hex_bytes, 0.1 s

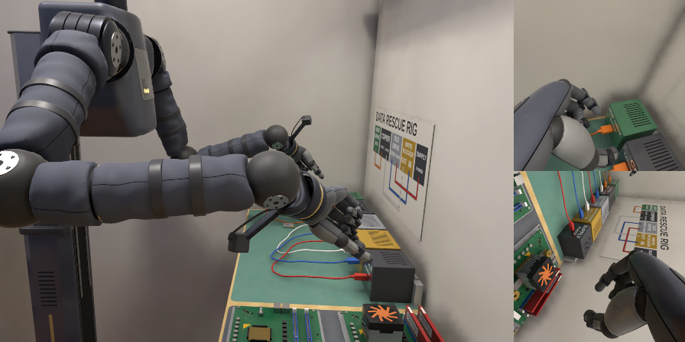R 168 254 581, 78 63 -4, 5 0 100, 16, tips 15 25 125, 15 69 126, 6 43 74, -10 40 66, -22 39 60. L 212 292 1281, 70 72 -3, -4 0 -100, 33, tips 15 -14 125, 15 -79 125, 7 -44 74, -10 -40 66, -21 -39 59. Base. Camera 466, 0 22 98, 100 -2 0

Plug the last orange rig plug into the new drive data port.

done
